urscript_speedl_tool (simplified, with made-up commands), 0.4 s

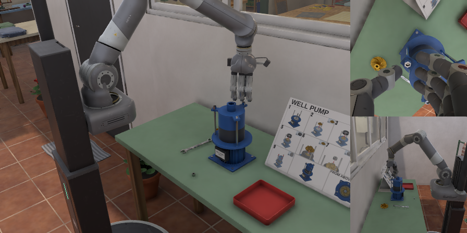R 235 605 1350, -1 100 -1, -33 -1 -94, 22, tips 0 -24 176, 30 21 178, 0 22 178, -30 21 178. Camera 891, -4 45 89, 100 8 0

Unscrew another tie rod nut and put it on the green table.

speedl(in_tool([0.006, -0.006, 0.052, 0.01, -0.01, 0.06]), a=5)
rq_move(218)
set_thumb([0.000, 0.000, 0.000])
set_index([0.000, 0.000, 0.000])
set_middle([0.000, 0.000, 0.000])
set_ring([0.000, 0.000, 0.000])
